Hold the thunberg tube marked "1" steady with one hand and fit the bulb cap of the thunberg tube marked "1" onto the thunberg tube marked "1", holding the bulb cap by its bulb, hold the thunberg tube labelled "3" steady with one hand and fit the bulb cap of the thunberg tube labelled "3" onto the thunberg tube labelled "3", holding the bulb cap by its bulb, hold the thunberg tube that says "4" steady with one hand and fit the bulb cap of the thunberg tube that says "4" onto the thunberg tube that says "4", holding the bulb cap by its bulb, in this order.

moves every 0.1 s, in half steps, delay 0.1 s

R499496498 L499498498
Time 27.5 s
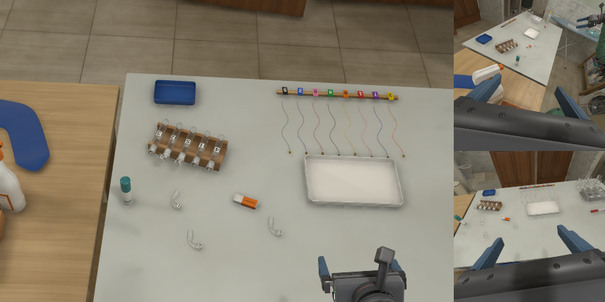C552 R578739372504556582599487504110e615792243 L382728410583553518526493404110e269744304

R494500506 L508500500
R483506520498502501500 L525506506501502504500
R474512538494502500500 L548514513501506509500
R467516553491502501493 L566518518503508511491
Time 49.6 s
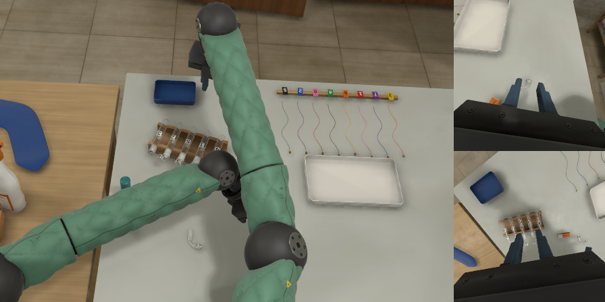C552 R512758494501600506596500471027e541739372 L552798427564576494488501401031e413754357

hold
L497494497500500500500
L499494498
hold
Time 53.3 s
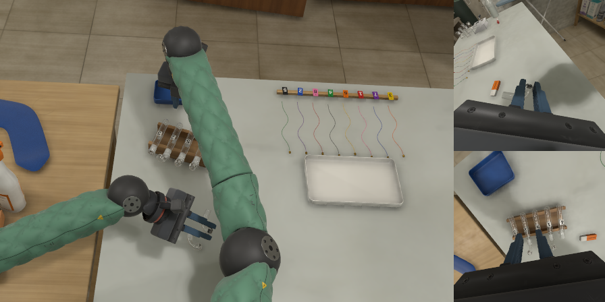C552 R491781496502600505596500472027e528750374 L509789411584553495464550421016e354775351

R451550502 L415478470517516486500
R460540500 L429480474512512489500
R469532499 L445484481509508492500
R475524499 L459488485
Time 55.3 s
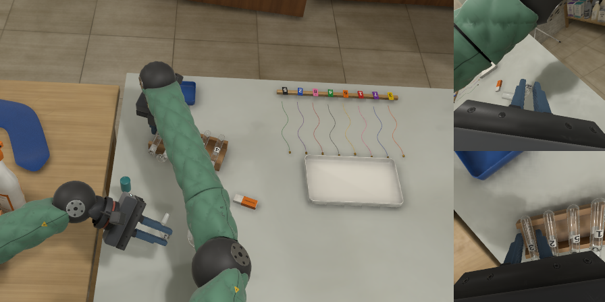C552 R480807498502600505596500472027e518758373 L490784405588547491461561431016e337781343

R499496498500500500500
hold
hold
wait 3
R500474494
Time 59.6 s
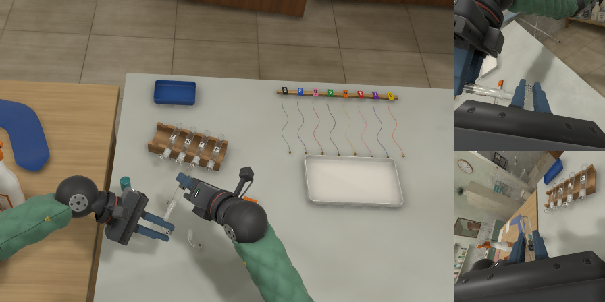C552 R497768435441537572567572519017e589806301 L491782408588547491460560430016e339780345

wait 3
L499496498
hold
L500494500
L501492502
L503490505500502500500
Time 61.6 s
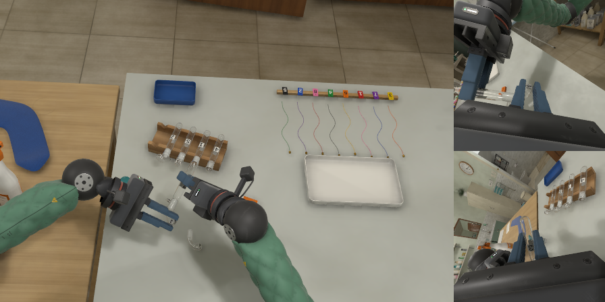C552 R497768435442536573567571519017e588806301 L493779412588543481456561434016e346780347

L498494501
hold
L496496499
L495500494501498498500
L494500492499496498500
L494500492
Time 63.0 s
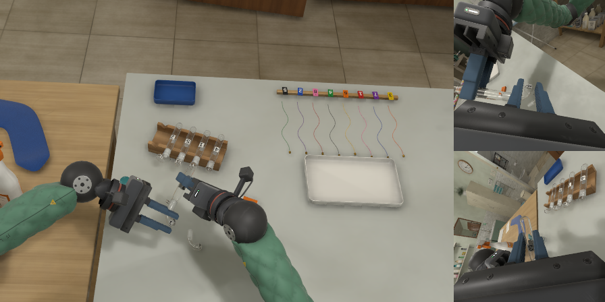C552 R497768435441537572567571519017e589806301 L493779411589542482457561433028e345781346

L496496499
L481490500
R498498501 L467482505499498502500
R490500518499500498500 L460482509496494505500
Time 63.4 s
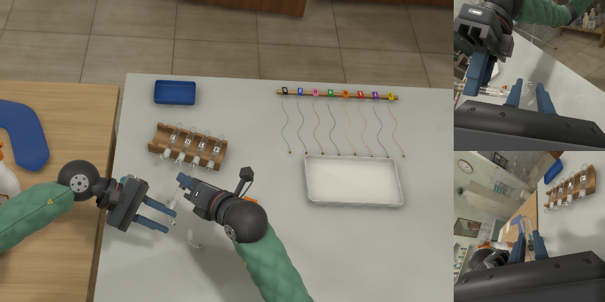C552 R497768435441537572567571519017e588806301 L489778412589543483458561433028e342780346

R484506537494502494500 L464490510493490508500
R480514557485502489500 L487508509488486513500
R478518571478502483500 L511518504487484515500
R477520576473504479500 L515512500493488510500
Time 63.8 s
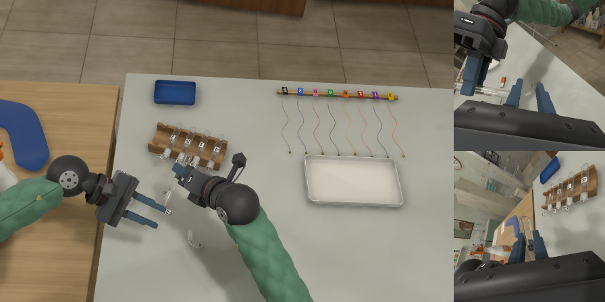C552 R493772447445548568573568511017e582802314 L487779414586549487460552425028e339775347

R477520575472504477500
R479516567472504475500
R479514563470504474500
R479516561470504474500
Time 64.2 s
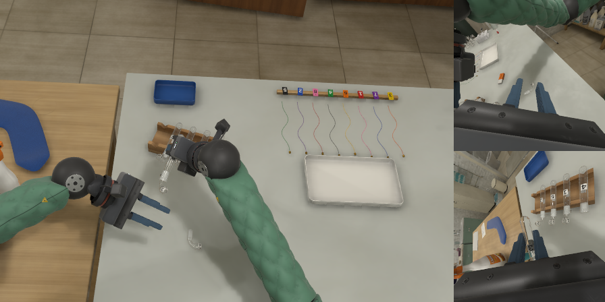C552 R488777465459573554585552493017e571792335 L487780414586551489460550423028e339774347

R481516561470504476500
R484514560470504476500
R484514560470504474500
R482514559472504475500
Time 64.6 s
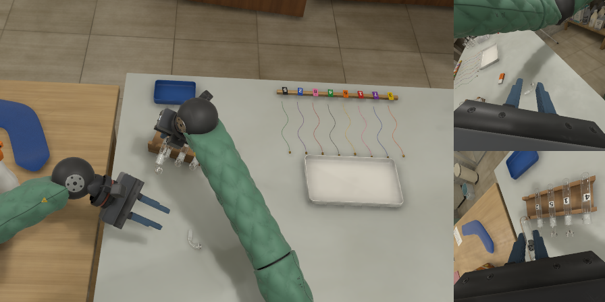C552 R485781477473588538592536483017e557779352 L487780414586551489460550423028e339774347

R479516561472504475500
R481524563472504475500
R481534561472504477500
R484548554474504477500
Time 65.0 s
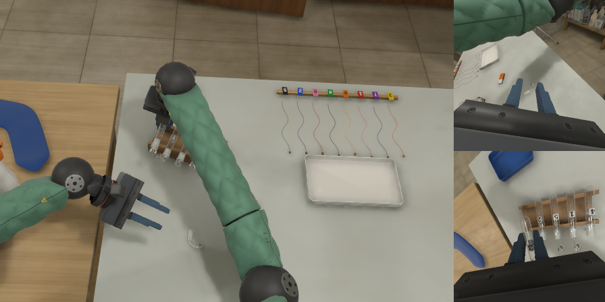C552 R481789493492599515596512474017e536763368 L487780414586551489460550423028e339774347

R487558542477504478500
R492564527486502485500
R495562509494502494500
R501552498
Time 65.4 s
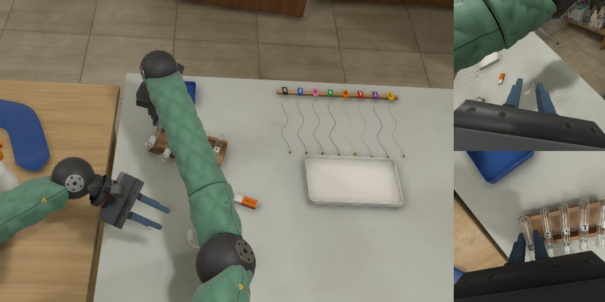C552 R479801498501600505596501472017e519756374 L487780414586550489460550423028e339774348

R499534496501500498510
R499516496 L499496498
hold
R497498495
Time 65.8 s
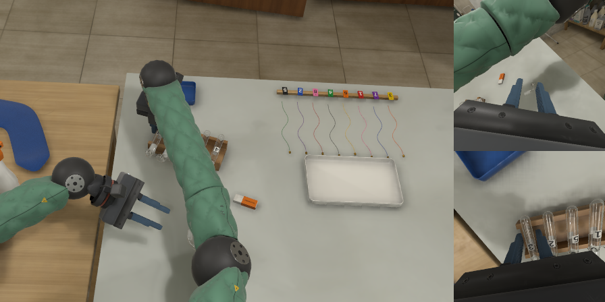C552 R480807498502600505596500472027e518757373 L487780414586551489460550423028e339774347

hold
hold
R499480496 L509510499494492506500
R499462496e465476510 L521522500487484515500
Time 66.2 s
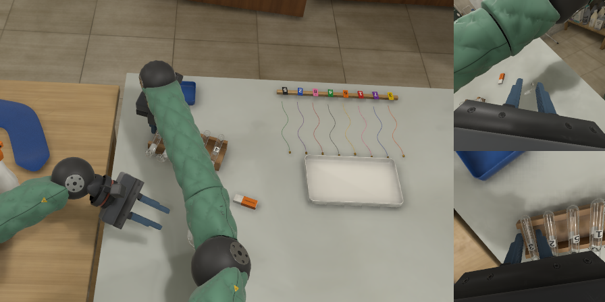C552 R480804498502600505596500472027e518757373 L489782414584553490462546420028e340773348

R499444496e470470510 L525524499486480519500
R505438491e478470510 L523522499485478521503
R532444485e505480504 L519520500483478520500
R560464476e528496496 L519522500483478520500
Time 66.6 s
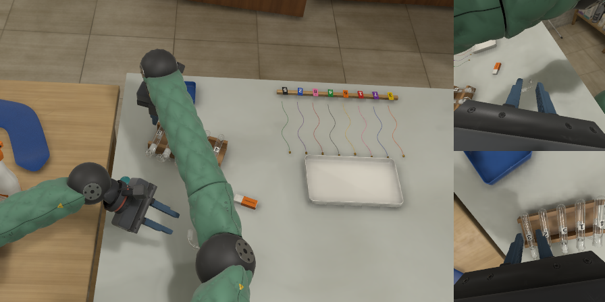C552 R485794496502600506596500472027e522755373 L494787415577564496470531410031e343766352

R579484474499500502500 L519522500483478520500
R583494473 L519520500483478520500
R586498472 L516520501485478521500
R580496472 L517520499485478521500
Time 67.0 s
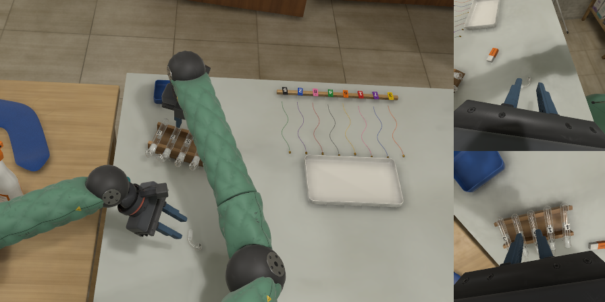C552 R501793492501600506596501472027e538759368 L498792415568574499480517404031e349759356

R573496472 L517520499483478520500
R564498476 L517522499483478520500
R551496482 L521522498485480521500
R538496486 L521520498486482517500
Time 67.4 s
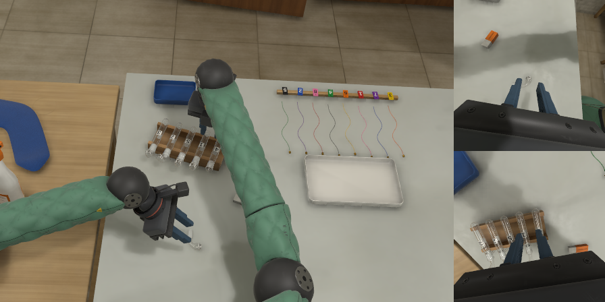C552 R515793487501600506596501472027e550761364 L503798416556583500494503400031e358754359

R519496491 L513512498493488510500
hold
R497496497
hold
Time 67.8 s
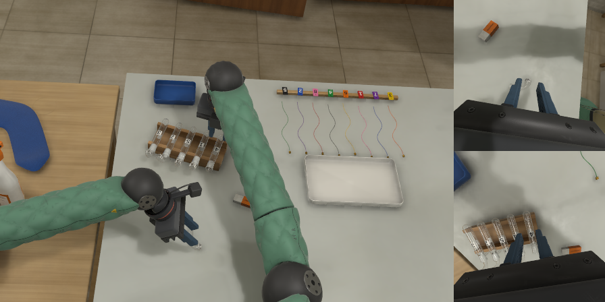C552 R518793486501600505596501472027e552761363 L504800416552585500499500400031e362752360

hold
R499496496
L499498498
R499494498
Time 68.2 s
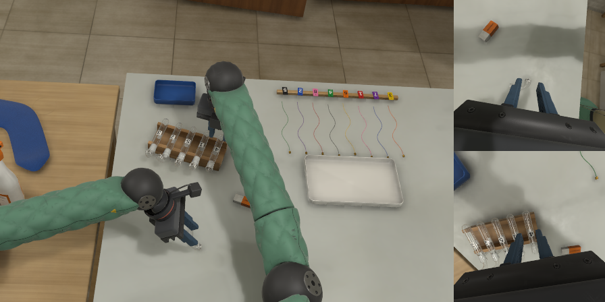C552 R518793486501600505596501472027e552761363 L505800416552585500499500400031e362752360

L497498497
hold
hold
hold
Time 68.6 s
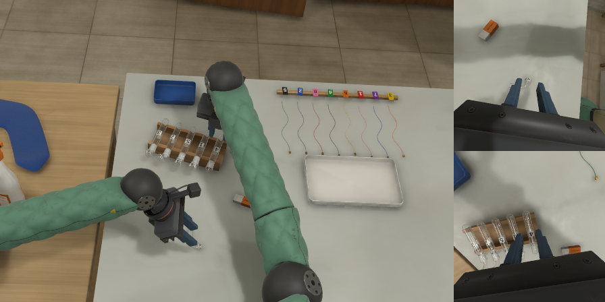C552 R518793486501600505596501472027e552761363 L504800416552585500499500400031e361752360

R499516498 L505514497
R498536499e467514511 L511534497
R498550499e466520508 L515546498
R496550499499500498500 L515544498
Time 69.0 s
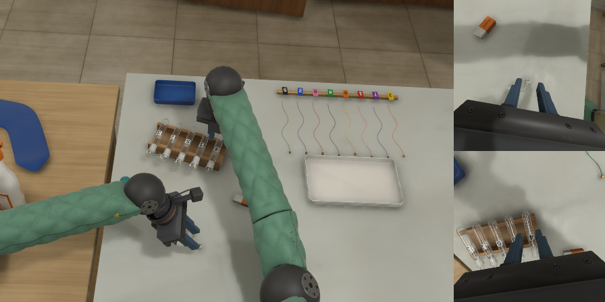C552 R518802487501600505596500472027e551764362 L507808416552585499499500400031e364756360

R497540497 L511536497
R497526497 L507524496
R499510498 L501508496
hold
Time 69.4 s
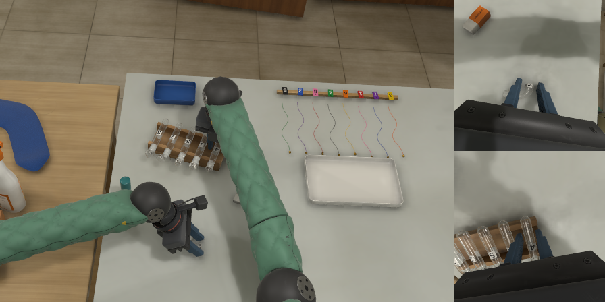C552 R518807487502600504596499472027e550767362 L509813415552585499499500400031e366759359

hold
R499494498502500501473 L499498498500502500469
hold
hold
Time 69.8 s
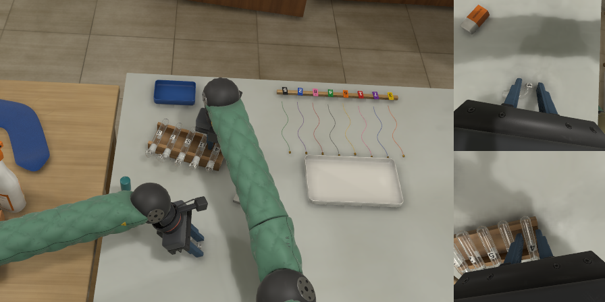C552 R518807487502600505596500472017e550767361 L509813415552585499498500400017e366759359

hold
R497496497
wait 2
R497476497 L500482500
R497454495499500502500 L500468500502498499500
R499432491503500505500 L501456496509504492500
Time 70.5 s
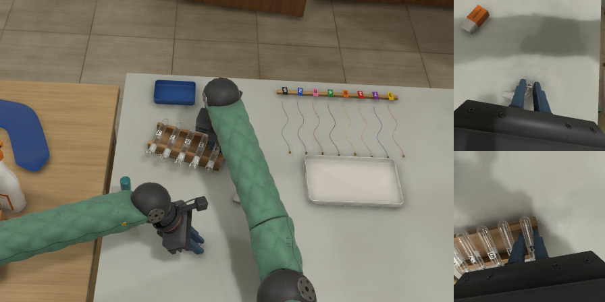C552 R518805487502600505596500472017e551765362 L509811416552585499499500400016e366758360

R499424483508498509500 L502452492512510487500
R501424469517498514500 L504454489513512485500
R501428454523496520500e553530462 L507458485515514486500
R504438445526496523500e560544449 L507464483515516484500
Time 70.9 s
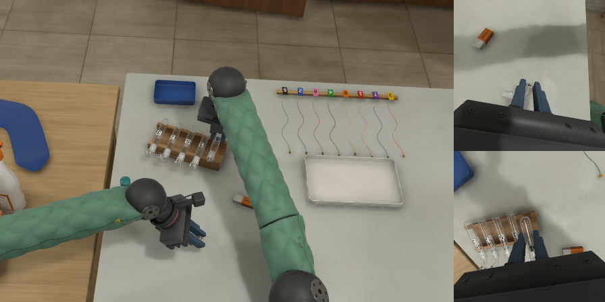C552 R518789482494599514596510473017e562767355 L510802414560580503492509401016e361758359

R503452442524494524500 L505466483515514484500
R501460442524494524500 L503470482515514484500
R502464440526494525500 L504470480515514484500
R502468440526496523500 L504472480514514483500
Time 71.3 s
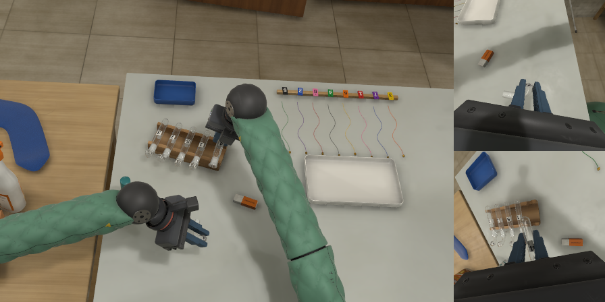C552 R518779470477592533593530481017e577776341 L511796411569572505483522404016e357761357

R502470440526496523500 L506470479513514485500
R502468438528494523500 L507472477515514484500
R502466438526494525500 L507472477515514484500
R503466434526494525500e536542425 L505472478515514484500
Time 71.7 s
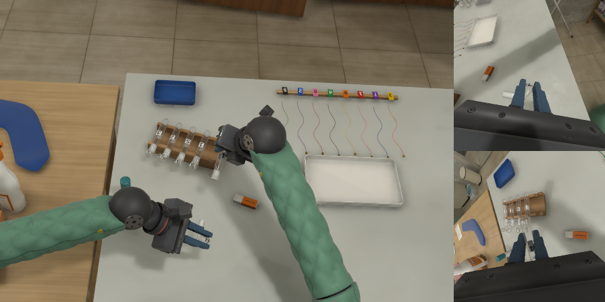C552 R519772456459576550586550494017e590784324 L513790406578562504476536410016e353765355

R505466430526494523500e532544422 L505468478515514484500
R504466432525496520500e531536426 L507466477515514484500
R504466432521496519500e528530429 L510462480515514484500
R503472442516496515500 L511460491513514485500
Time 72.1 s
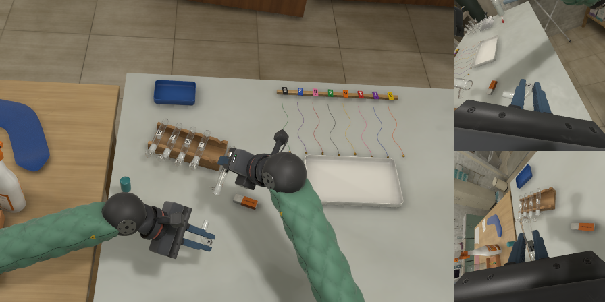C552 R520766443448560561578562506017e598790306 L514784402584553503472548417016e352770353

R502480459512498510500 L512462502510512486500
R500490479 L510472509507508492500
L509482513
R499496498500498500500 L503488509
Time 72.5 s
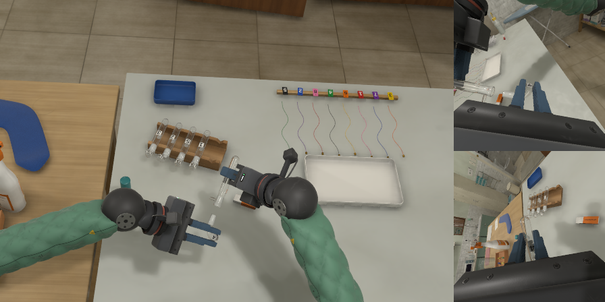C552 R521763436444553564575566511017e600792300 L517777404588547499470555422016e355771353

hold
hold
hold
hold
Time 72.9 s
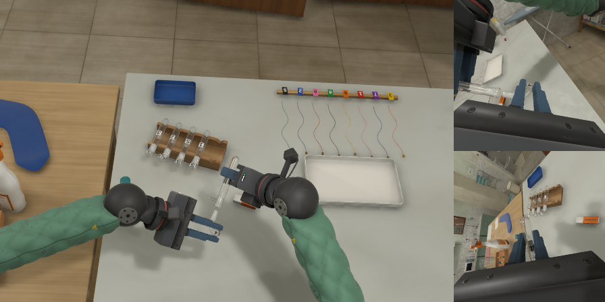C552 R521763436443553563574566512017e601792300 L518777404588547500470555422016e355771353

hold
L498494499499500502500
L499492502
L501492502
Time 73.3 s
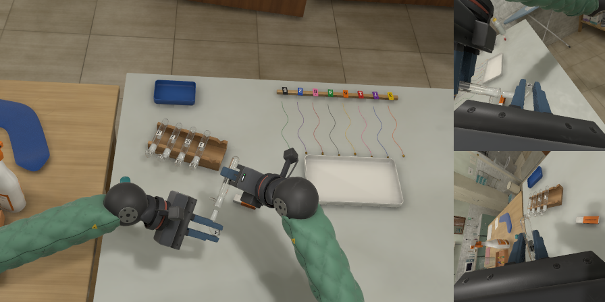C552 R521763436443553563574566512017e601792300 L518776405588548499470555422016e355770354

L501492502
L501492502
L501492504
L501492504
